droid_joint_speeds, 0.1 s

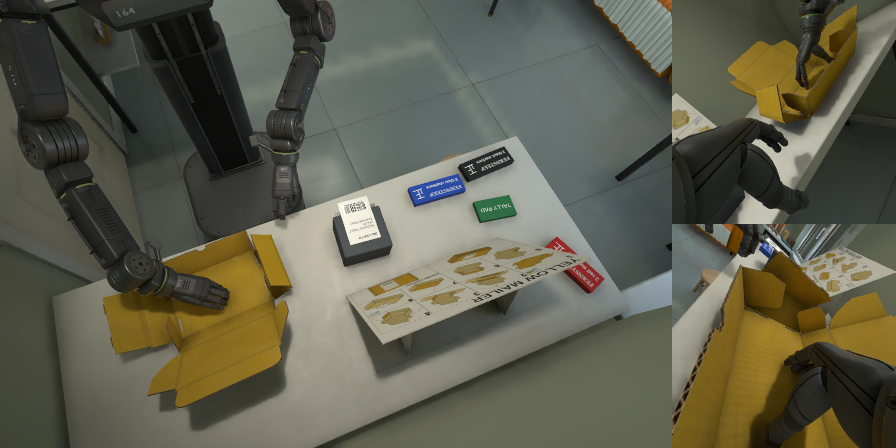R joints 39 18 -43 44 77 -49 -68, 575 -143 772, 2 2 -100, 47 88 3, 81, tips 11 -13 102, 17 88 105, 2 86 103, -11 90 102, -24 88 85. L joints -2 25 -33 105 8 -43 18, 436 99 808, 14 -9 -99, -91 38 -17, 60, tips 12 -3 104, 20 -76 105, 6 -76 105, -8 -34 55, -18 -33 49. Torso joints 823. Base. Camera 899 62 1740, -36 14 -92, 37 93 0

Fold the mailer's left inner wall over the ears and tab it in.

[-0.01, -0.02, -0.02, 0.03, -0.04, 0.02, 0.07, 0.00, 0.000, 0.000, 0.000, 0.000, 0.000, 0.000, 0.000, 0.000, 0.000, 0.000, 0.000, 0.000, 0.000, 0.000, 0.000, -0.27, -0.47, -0.16, 0.11, -0.67, -0.11, 0.08, 0.24, 0.000, 0.000, 0.000, 0.000, 0.000, 0.000, 0.000, 0.000, 0.000, 0.000, 0.000, 0.000, 0.000, 0.000, 0.000, 0.001, 0.000, 0.000, 0.00]
